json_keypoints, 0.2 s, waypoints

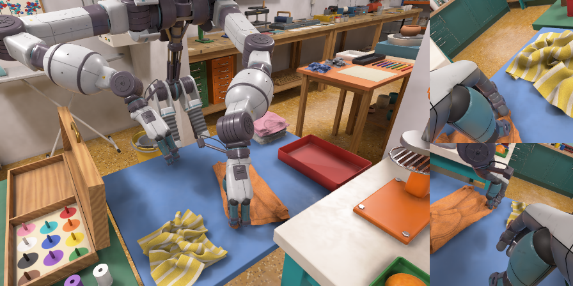R 600 -359 114, 3 22 -98, 99 -11 1, 40, tips 21 27 153, 30 88 154, 6 88 154. L 875 -303 20, -2 -6 -100, -92 38 0, 7, tips 22 -44 152, 30 -71 154, 6 -71 153. Base. Camera 1302 -621 585, -73 46 -51, 55 83 -5
{"right": {"points": [596.6, -385.2, 231.0, 570.6, -355.6, 113.7, 630.3, -362.3, 114.2], "thumb": [21.3, 27.5, 153.4], "index": [29.9, 87.9, 154.3], "middle": [5.8, 88.1, 154.4]}, "left": {"points": [878.3, -295.3, 140.1, 862.7, -297.5, 20.3, 887.9, -307.9, 20.3], "thumb": [21.8, -43.6, 152.1], "index": [29.6, -71.1, 153.8], "middle": [6.0, -71.3, 152.9]}, "base": [0.0, 0.0, 0.000]}

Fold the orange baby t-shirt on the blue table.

{"right": {"points": [597.2, -385.1, 230.8, 571.1, -356.0, 113.4, 630.9, -362.4, 113.9], "thumb": [21.4, 26.2, 153.4], "index": [29.9, 88.5, 154.3], "middle": [5.8, 88.6, 154.4]}, "left": {"points": [878.6, -294.8, 137.4, 855.0, -294.0, 17.8, 895.4, -311.2, 17.7], "thumb": [20.9, -37.6, 152.9], "index": [29.6, -79.1, 154.8], "middle": [6.0, -80.5, 154.9]}, "base": [-0.6, 0.0, 0.000]}
